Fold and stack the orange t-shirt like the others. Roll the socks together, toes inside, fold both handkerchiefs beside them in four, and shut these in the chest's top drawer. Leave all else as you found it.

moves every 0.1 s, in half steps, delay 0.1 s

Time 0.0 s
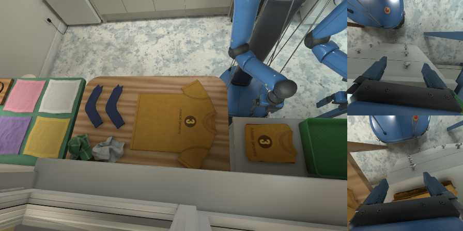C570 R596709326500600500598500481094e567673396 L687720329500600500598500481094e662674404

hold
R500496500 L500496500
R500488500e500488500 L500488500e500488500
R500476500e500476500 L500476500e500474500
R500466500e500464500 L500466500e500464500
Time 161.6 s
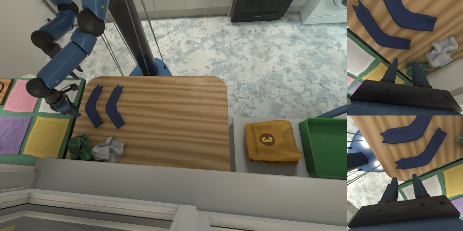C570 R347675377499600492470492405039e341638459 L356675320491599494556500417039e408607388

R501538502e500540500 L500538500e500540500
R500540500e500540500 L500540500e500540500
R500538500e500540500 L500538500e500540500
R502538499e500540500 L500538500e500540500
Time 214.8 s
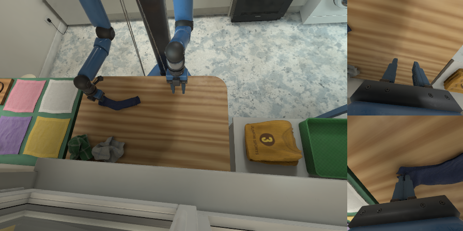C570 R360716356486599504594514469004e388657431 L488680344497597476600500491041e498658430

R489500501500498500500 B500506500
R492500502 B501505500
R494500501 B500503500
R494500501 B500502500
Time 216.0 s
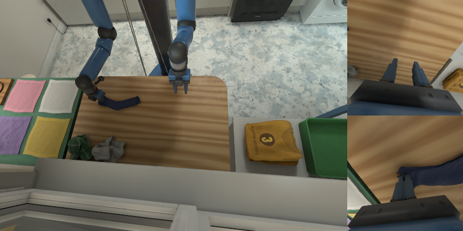C570 R360716357481598506593520470004e391657431 L491680344497597476600500491041e501658429

R510490497506500521500
R511492499509498522500
R511492499507498523500
R513496498506500521500
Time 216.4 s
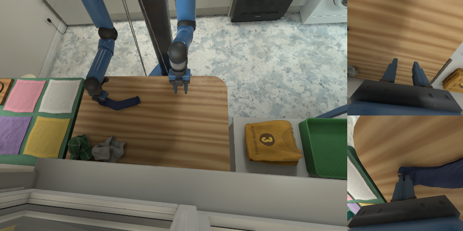C570 R362714356465593511589536472004e393657429 L491680344497597476600500491041e501658429

R513500498506500521500
R512500496506500521500
R512500496506500521500
R514500497506500521500
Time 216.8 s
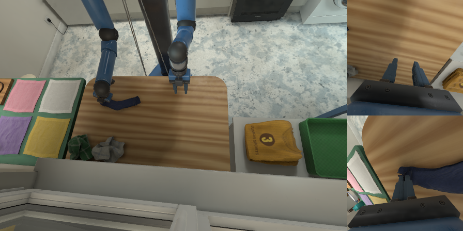C570 R365714355451586515582552474004e394656427 L491680344497597476600500491041e501658429

R514502497506500521500
R512502496506500521500
R513502498506500521500
R512504496506500520500
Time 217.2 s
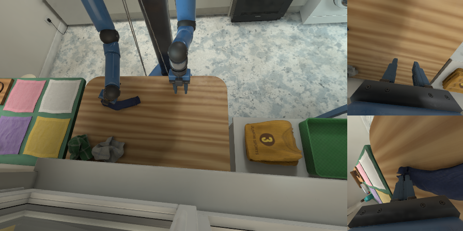C570 R368714355437575519572566477004e397655422 L491680344497597476600500491041e501658429

R512506496506500517500
R512508496506500515500
R510508497506500515500
R510506497503500514500
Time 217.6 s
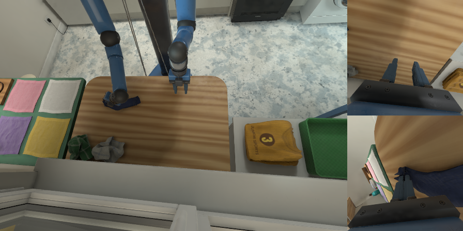C570 R370716354428566523563575481004e399654417 L491680344497597476600500491041e501658429

R508506498504500512500
R506504499502500508500
hold
R502500499501500502500
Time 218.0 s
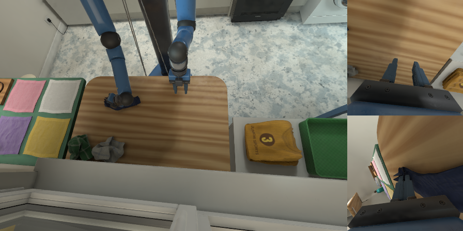C570 R372717353423559524557581482004e401652412 L491680344497597476600500491041e501658429

R500500500
hold
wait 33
R502500499
R506502499
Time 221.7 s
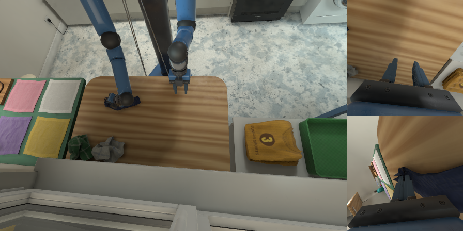C570 R372717353423559524556581483004e402652411 L491680344497597476600500491041e501658429

R508502498
R508502498
R508502498
R506502499
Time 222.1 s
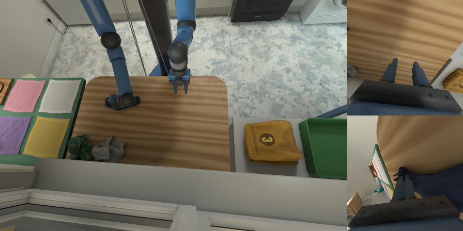C570 R373717353423559524556581483004e402651410 L491680344497597476600500491041e501658429

R504502498
hold
hold
hold
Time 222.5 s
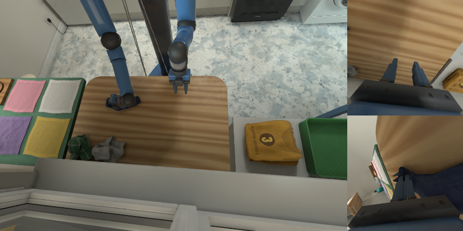C570 R374718353423559524556581483004e403651410 L491680344497597476600500491041e501658429

R498498501500500500510
R498496501500500500511
R496494502
R496494502
hold
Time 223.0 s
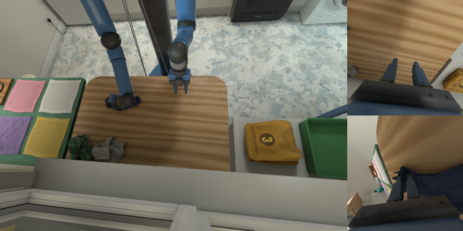C570 R374717353423559524556581483015e403651410 L491680344497597476600500491041e501658429

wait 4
R502498499
R504496500
R508494498
R510492497
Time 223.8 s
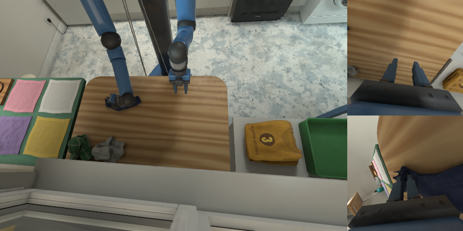C570 R374716353423559524556581483015e403651410 L491680344497597476600500491041e501658429

R512490496
R513488495
R515488494
R516488496499500498504
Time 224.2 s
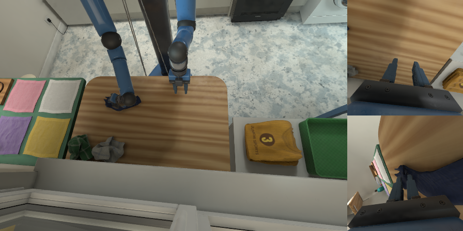C570 R377715352423559524556581483015e403651410 L491680344497597476600500491041e501658429

R508484498494500488500
R502480499487500475508
R499478503484500468500
R497478504485500467505
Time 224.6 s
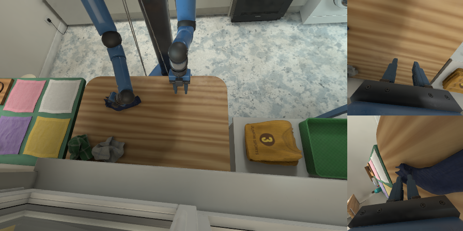C570 R379711351429567521564574479021e402653414 L491680344497597476600500491041e501658429

R494482501486498469500
R489488501486498469500
R484494504486498469500
R482498505487498466504
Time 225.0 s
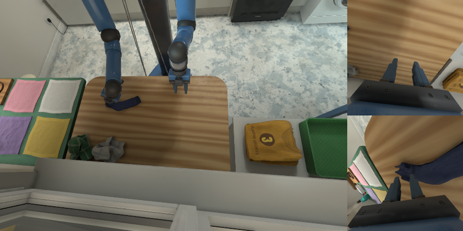C570 R377707352448585511580553472026e397656424 L491680344497597476600500491041e501658429

R480500506487498466500
R478500505486498469500
R480500506486496469500
R482500505488496468503
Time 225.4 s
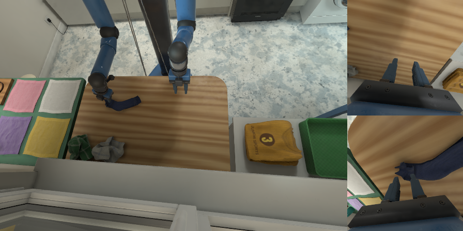C570 R373707353471596501591528469030e394657431 L491680344497597476600500491041e501658429

R482498505490498471500
R483496502490498476500
R490498503492498484500
R495500503495500491500
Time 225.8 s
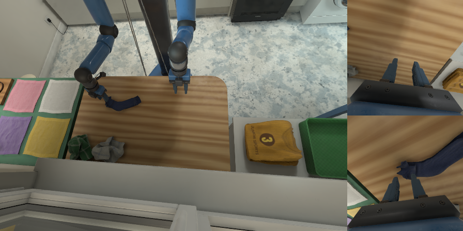C570 R369707353492599492595505470033e393658435 L491680344497597476600500491041e501658429

hold
R500500500499500498500
R500500500
hold
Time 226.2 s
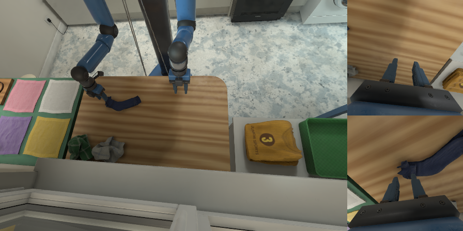C570 R369707354497599490595500470033e392658436 L491680344497597476600500491041e501658429

hold
R498500501501500497500
R495502503502500495500
R490506503500500491500
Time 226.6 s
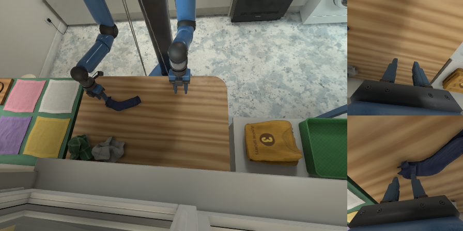C570 R368707354498599490595499470033e392658436 L491680344497597476600500491041e501658429

R487508505500502487500
R483510506500502482500
R480512508501500479503
R480512508501500479500
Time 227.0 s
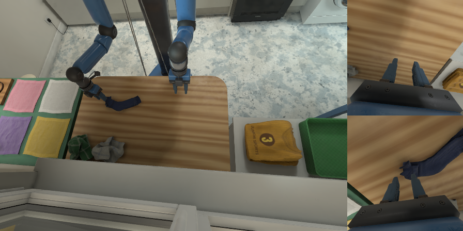C570 R366708355508599490595490469033e391657435 L491680344497597476600500491041e501658429

R479512506501502479500
R479512506501502479500
R479512506498502479500
R481512507495500478500
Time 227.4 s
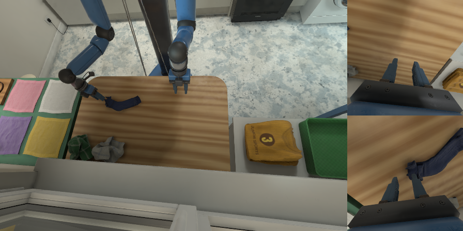C570 R361711356523597490591475468036e387657431 L491680344497597476600500491041e501658429

R483514506494500476500
R487514505493500477500
R491514505494500479500
R493510504494500485500
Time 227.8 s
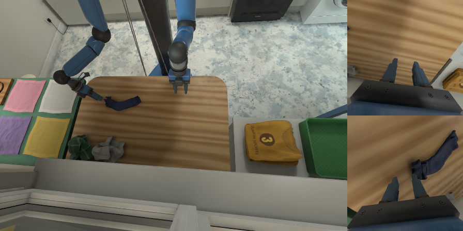C570 R357714358540590486585457470036e383656429 L491680344497597476600500491041e501658429

R496504502498500492500
R498502501
R500500500500500500500
hold
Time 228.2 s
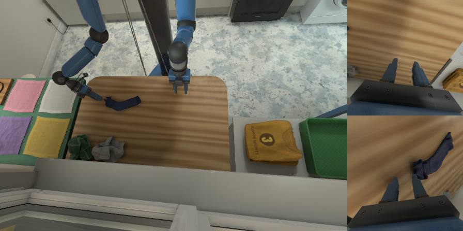C570 R356716358547587484582450471036e381655428 L491680344497597476600500491041e501658429

hold
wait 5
R504500500
R506498499
R512496496500502500500
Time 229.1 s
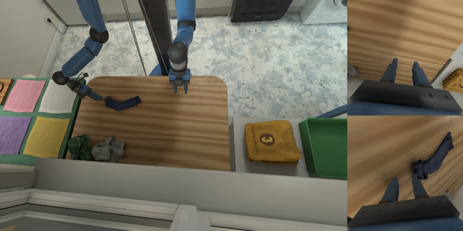C570 R357716358547587483582450471036e381656428 L491680344497597476600500491041e501658429

R516496496500502500504
R522494495500502500500
R526492493500502500506
R526494493500502500500
